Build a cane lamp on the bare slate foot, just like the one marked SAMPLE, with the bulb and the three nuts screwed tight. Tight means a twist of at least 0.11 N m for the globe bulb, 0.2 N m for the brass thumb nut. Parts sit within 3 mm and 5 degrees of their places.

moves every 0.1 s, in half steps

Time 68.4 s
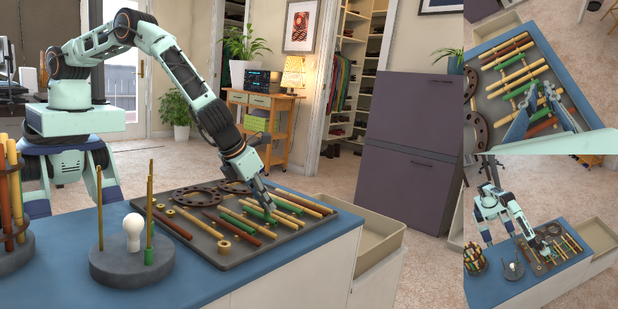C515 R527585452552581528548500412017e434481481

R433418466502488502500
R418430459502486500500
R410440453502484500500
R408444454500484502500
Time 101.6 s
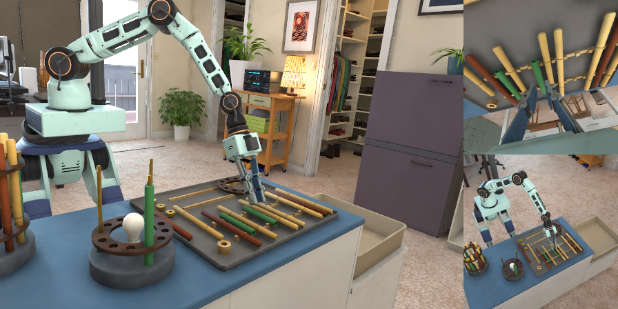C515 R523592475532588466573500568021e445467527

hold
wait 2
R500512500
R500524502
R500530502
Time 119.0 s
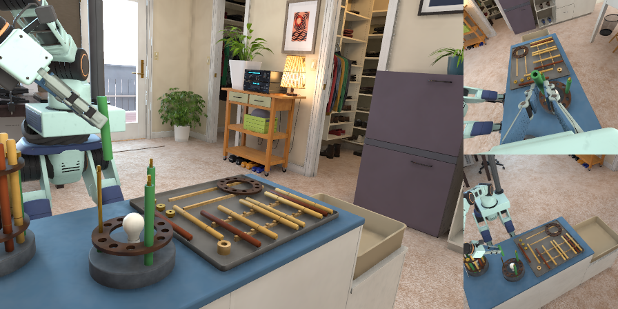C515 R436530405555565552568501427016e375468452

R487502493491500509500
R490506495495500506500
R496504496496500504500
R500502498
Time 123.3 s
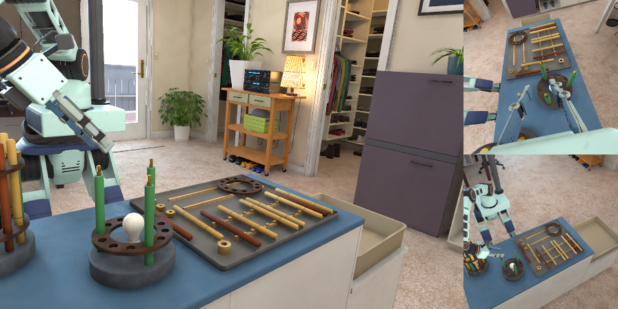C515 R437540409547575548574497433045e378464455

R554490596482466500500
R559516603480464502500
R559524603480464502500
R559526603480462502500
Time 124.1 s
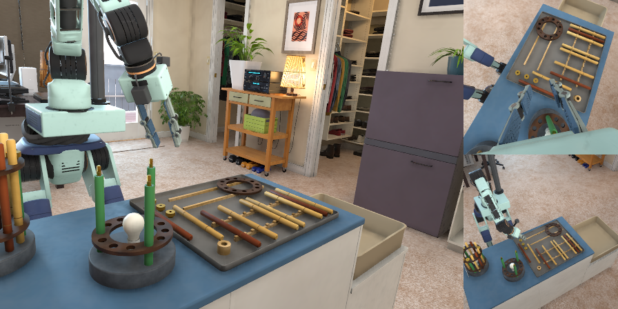C515 R463549456520589541598484486045e393442478

R561526603478462502500
R559526603480464500500e538488541
R559528605480464500500e540494541
R559526605480464500500
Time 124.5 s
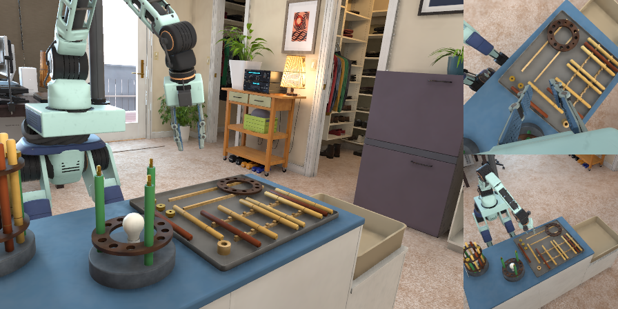C515 R474555476510594531598485513045e402439488

R561524605478462500500
R561524601478462500500
R561526601480464500500
R561530601480464500500
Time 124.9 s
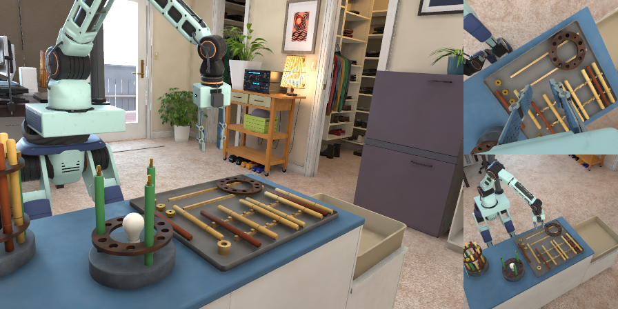C515 R489561502502599516588491546045e414441500

R559538601480464500500
R552556590482468500500
R545578576484474499500
R532594551490482499500
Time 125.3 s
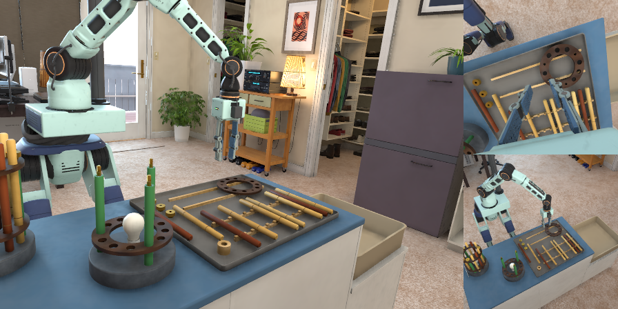C515 R500575521500600503575498566045e429449512

R521600532494488499500
R507584513
R502556502
R500526498
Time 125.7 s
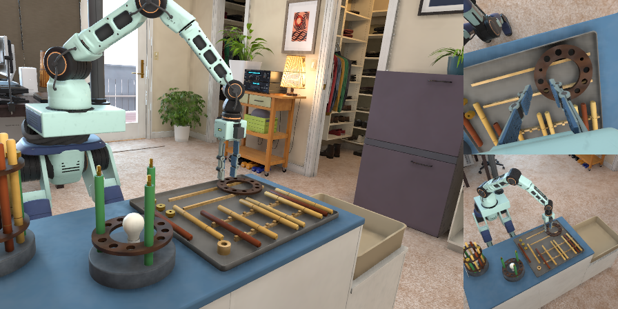C515 R501591524500600501573500568045e439459516

hold
hold
hold
hold
R500510500
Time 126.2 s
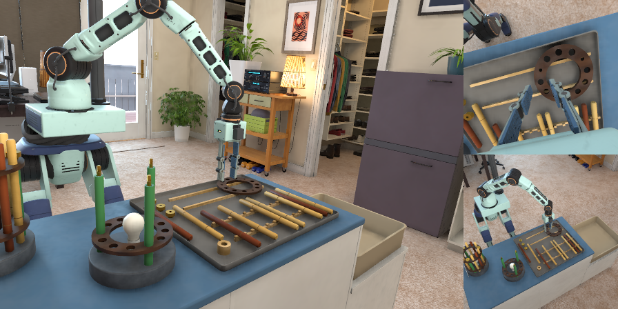C515 R501592524500600501573499568045e439460515

R500522500
R500532500
R500536500
R500534500
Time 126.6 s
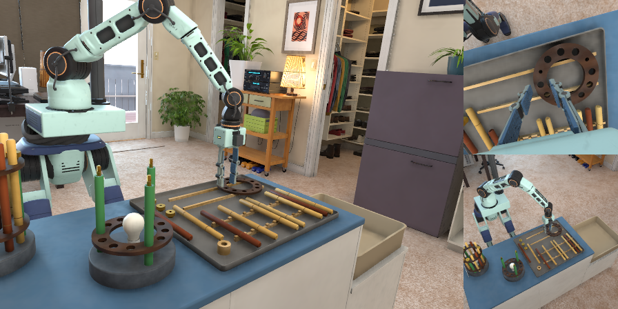C515 R501597524500600501573499568045e441463516

R500526500
R500514500
R500506500
hold
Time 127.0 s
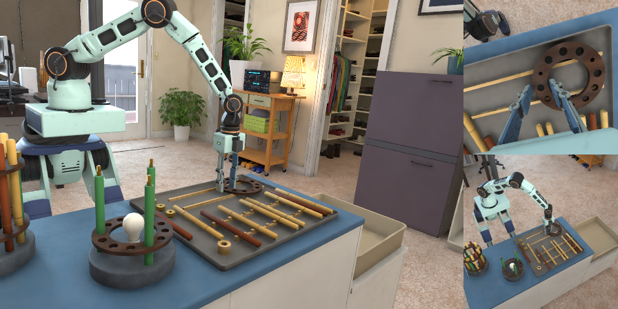C515 R501602524500600501573499568045e443466516

hold
R500498500500500500460
R500498500500500500460
R500500500500500500460
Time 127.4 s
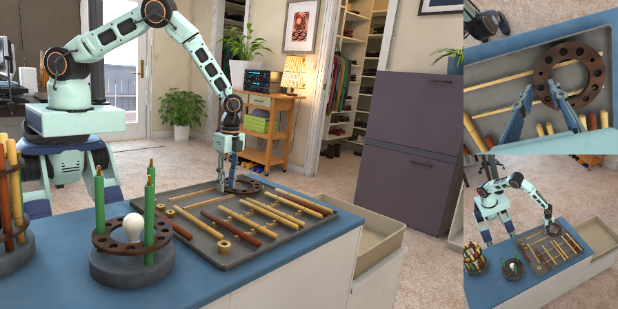C515 R501602524500600501573499568034e443466516

R500500500500500500463
hold
hold
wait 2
R500482500
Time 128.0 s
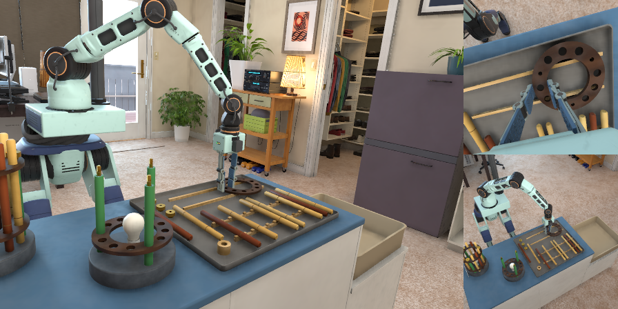C515 R501602524500600501573499568033e443466516

R500458498
R496426494500504500500e469454493
R489402487500510500500e457438490
R479392470500520500500
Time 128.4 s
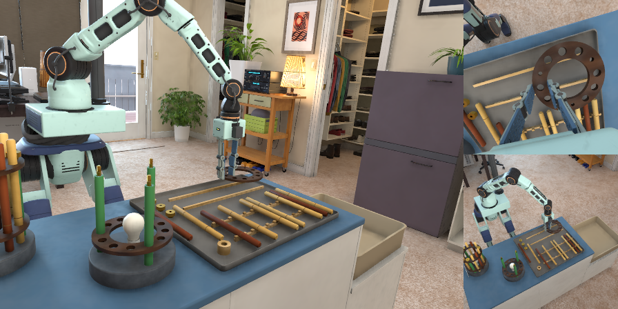C515 R500587522501600501575499566033e436456515

R470396452500532502500
R458412435500544502500
R449426422502552502500
R444444412502556502500
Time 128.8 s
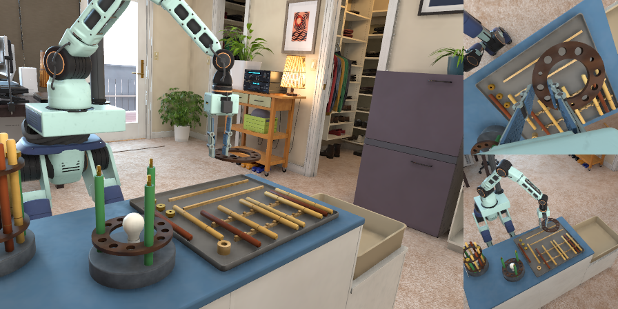C515 R492567509501600501592499539033e422442512

R444456410500558502500
R442460411500560502500
R442458411500560500500
R444458410500558500500
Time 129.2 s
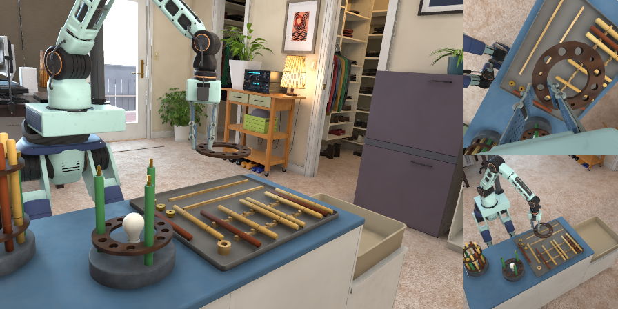C515 R480557489501600501600499495033e411435510

R444460410500558502500
R442460411498558502500
R442458411498560502500
R444460412500558500500
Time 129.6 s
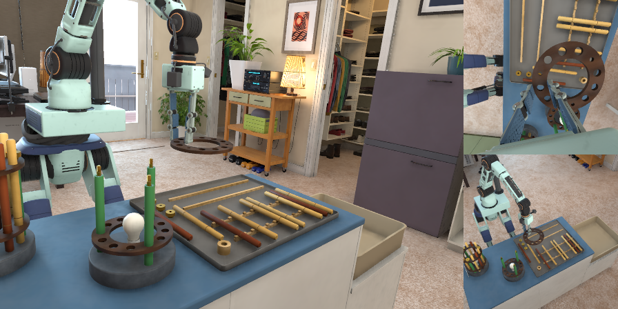C515 R467548469500600501587500452033e404431508

R444460410500558500500
R442460411500558502500
R444458410498558502500
R444462410498558500500
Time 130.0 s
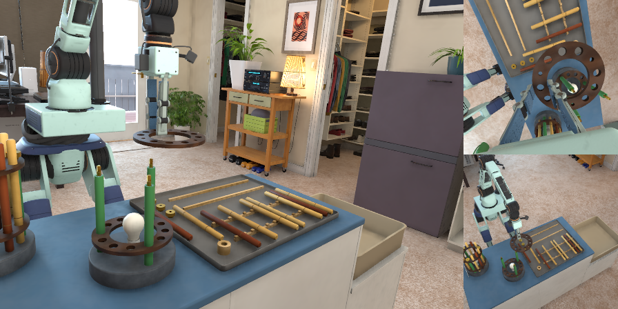C515 R455539449500600501558501418033e399430505

R444470412498558500500
R451504424500550500500
R463540439500540502500
R479554466498522500500
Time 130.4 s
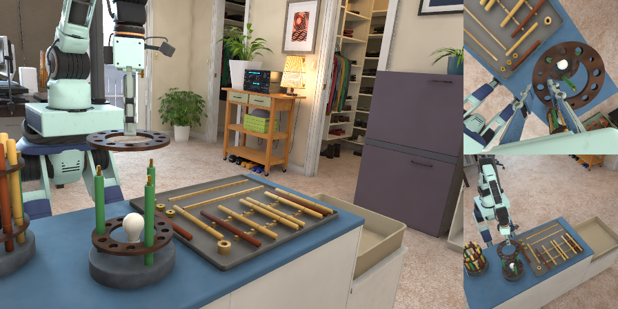C515 R444540432500600502523502403033e400433498

R493546489498508500500
R498524500
hold
R500500500
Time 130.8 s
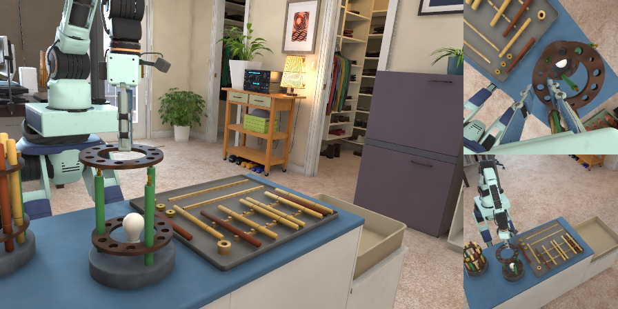C515 R443546431500600501519501402033e402435496

R500500500
hold
hold
R515500491498500500500
R530504479e513518483
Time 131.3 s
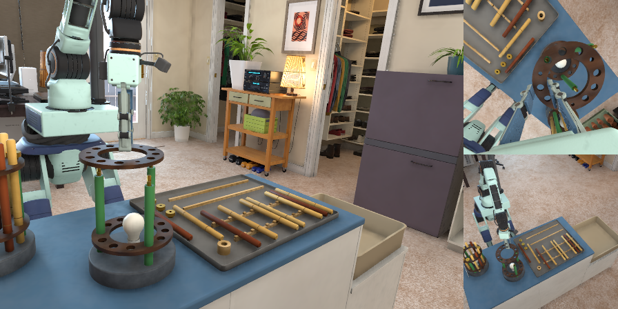C515 R444546430500600500519500402033e403435496

R534510477
R528512480
R517506491498500498500
R506502497
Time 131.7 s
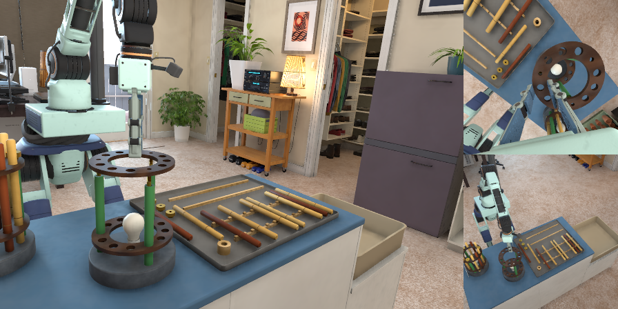C515 R451548426500600500519500402033e406439492

hold
hold
hold
R500504498
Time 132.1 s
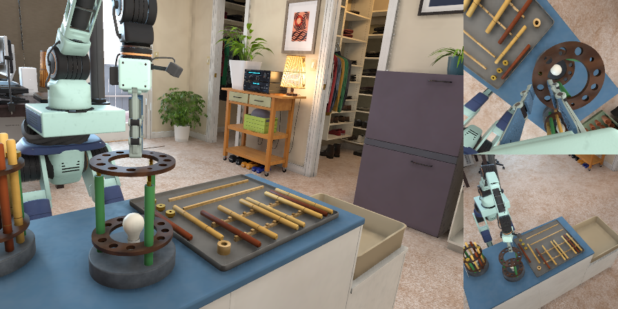C515 R451548426500600500519500402033e406439492

R500508498502502500500
R500510498
R500510500
R500510502
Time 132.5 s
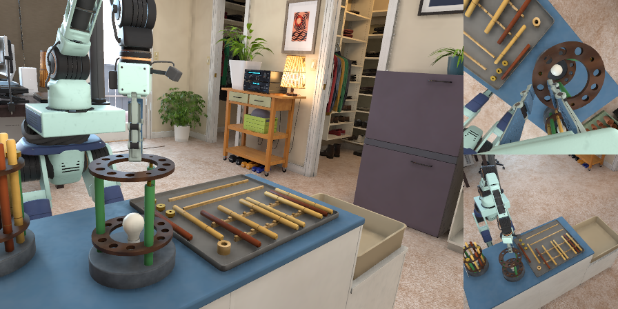C515 R450551426500600501518501402033e406440491

R500512500
R500512500
R500512500
R500510500
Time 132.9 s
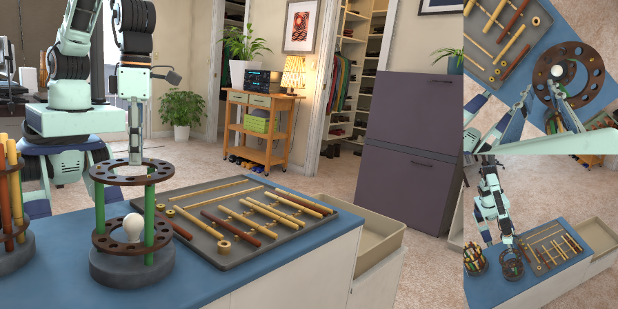C515 R450552426501600500518500402033e407441491

R500500500
hold
hold
hold
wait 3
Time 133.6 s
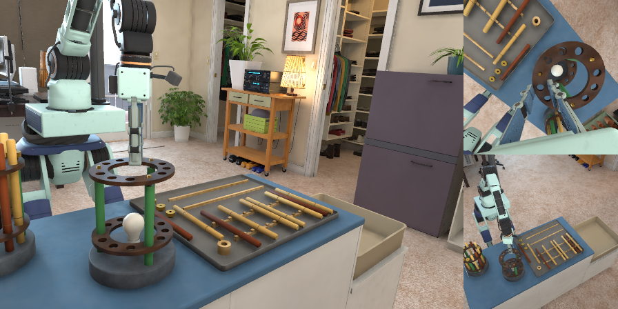C515 R450552426500600501518501402033e407441490

R500500502498500502500
hold
hold
hold
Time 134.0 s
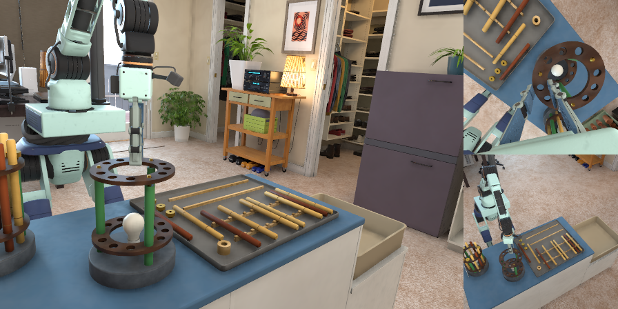C515 R451553426499600500518500402033e408441491

R498500500
R500502500
R500506500
R500510498
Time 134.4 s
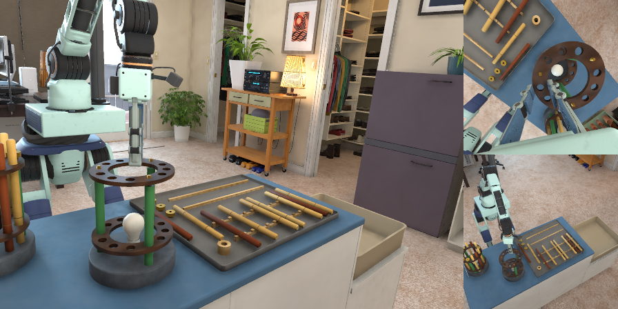C515 R450553426499600500518500402033e408441491

hold
hold
hold
hold
hold
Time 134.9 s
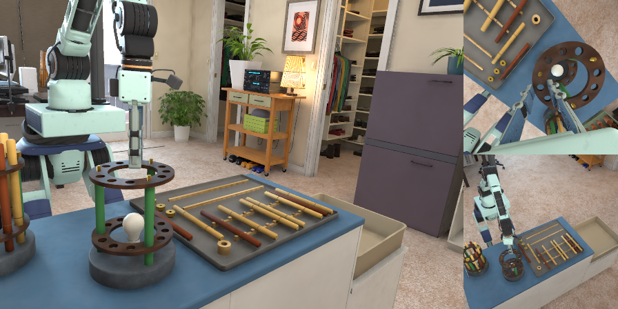C515 R450554426499600500518500402033e408441490

R500500500500500500510
R500500500500500500505
hold
hold
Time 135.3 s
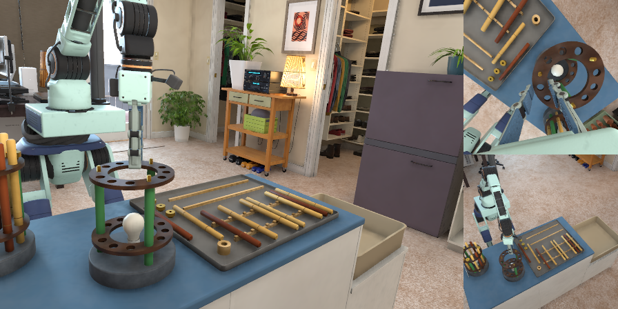C515 R450554426499600500518500402039e408441490

hold
hold
R500482500
R500460502500498500500
R499432514500492500500
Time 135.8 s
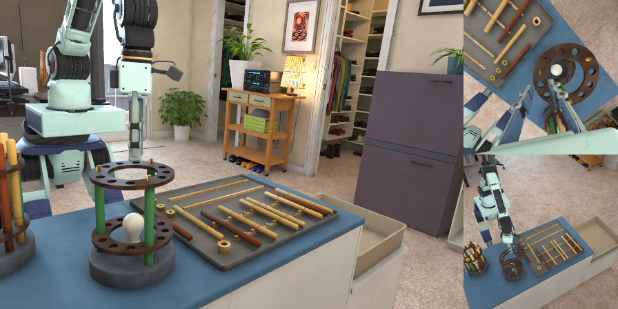C515 R450548427499600500520500402039e407440492

R497424530500482500500
R495468557500464500500
R493526581502450502500
R494562591502442502500
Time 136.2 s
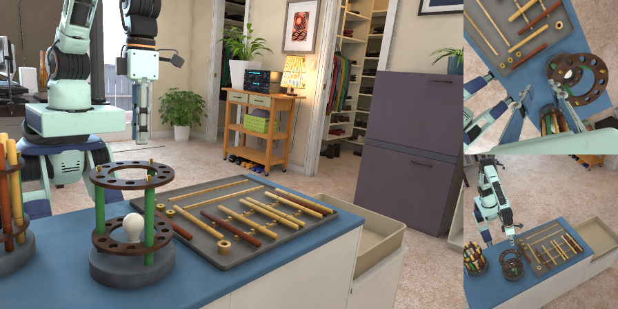C515 R449545440499600500548500412039e401433500

R494574591500442500500
R494580593500442500500
R494578591502442500500
R494576591502442500500
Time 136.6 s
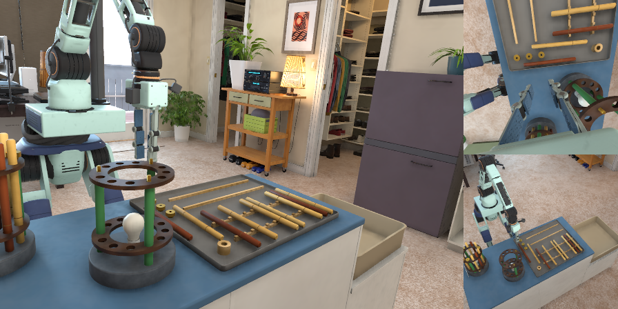C515 R447562461500600500581500442039e400431503

R494576589502444500500
R494576591502444500500
R494576589502446500500
R493580581500450500500
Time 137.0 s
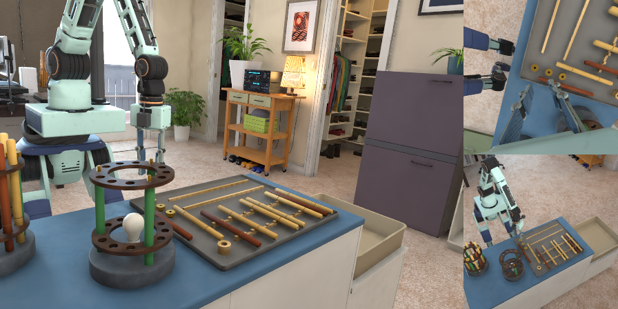C515 R446579480500600500598500480039e405433504

R495578565500458500500
R497566540502474500500
R499546514
R498524502
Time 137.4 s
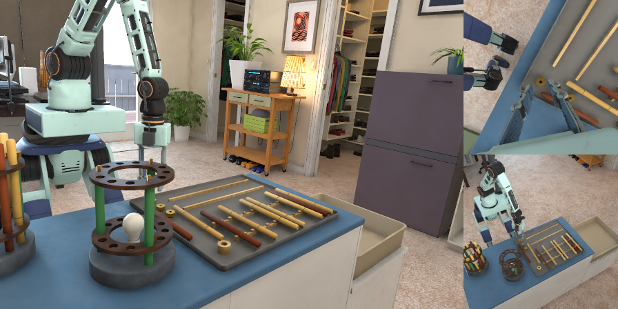C515 R445591488500600501600500497039e414440501

hold
hold
hold
hold
R500512500
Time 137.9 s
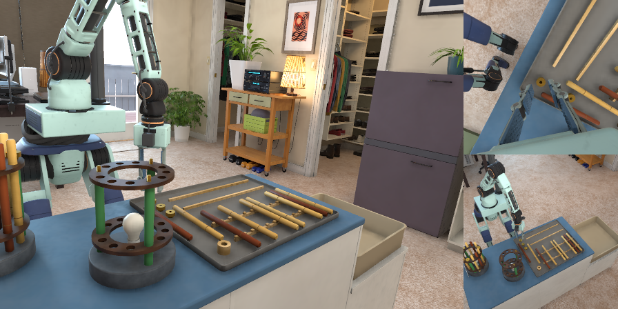C515 R445592488500600501600500496039e415440501

R500524500
R500532500500498500500
R500534500
R500532500
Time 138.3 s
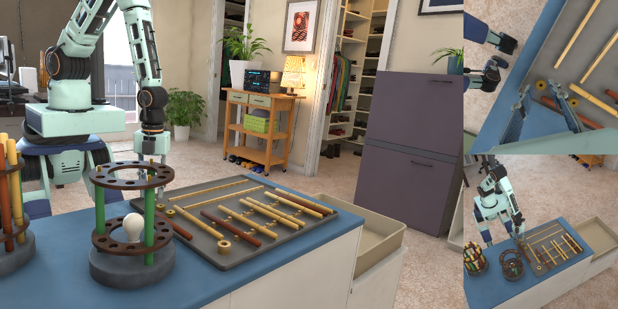C515 R445599488500600501600500497039e419445499

R500526500
R500514500
R500506500
hold
